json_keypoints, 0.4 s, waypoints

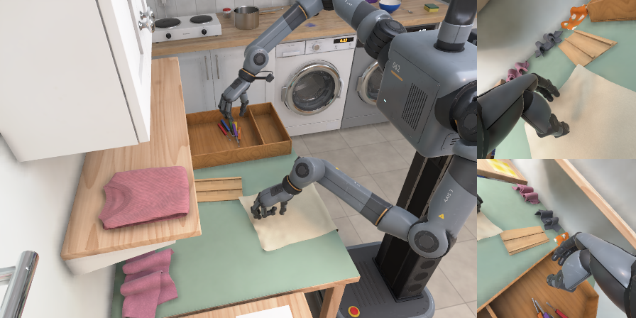R 549 -337 1024, 1 -1 -100, 93 37 1, 30, tips 16 24 124, 26 70 125, 6 70 124, -15 70 121. L 498 9 854, 0 -1 -100, -100 9 0, 59, tips 16 -9 124, 27 -84 125, 6 -85 125, -13 -41 67. Base. Camera 681 720 1699, -9 -76 -64, -99 16 -5
{"right": {"points": [547.9, -335.8, 1144.0, 526.1, -345.8, 1023.8, 572.5, -327.5, 1024.2], "thumb": [16.5, 23.8, 123.5], "index": [25.6, 70.2, 124.9], "middle": [5.6, 70.2, 124.5], "ring": [-14.7, 70.5, 120.9]}, "left": {"points": [497.4, 10.2, 973.9, 458.4, 12.3, 853.8, 537.1, 5.5, 854.1], "thumb": [16.3, -9.1, 123.6], "index": [27.0, -84.4, 124.9], "middle": [5.6, -84.6, 124.8], "ring": [-13.1, -40.5, 66.5]}, "base": [0.0, 0.0, 0.000]}

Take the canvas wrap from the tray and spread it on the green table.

{"right": {"points": [548.0, -336.0, 1143.8, 526.0, -346.0, 1023.6, 572.7, -327.6, 1024.0], "thumb": [16.6, 23.6, 123.6], "index": [25.4, 70.2, 124.8], "middle": [5.6, 70.3, 124.4], "ring": [-14.4, 70.6, 120.9]}, "left": {"points": [497.9, 9.4, 965.0, 459.0, 12.1, 844.8, 538.1, 6.1, 845.3], "thumb": [16.4, -8.8, 123.5], "index": [27.4, -84.3, 124.9], "middle": [5.6, -84.8, 124.8], "ring": [-13.2, -40.5, 66.6]}, "base": [-0.1, 0.0, 0.000]}
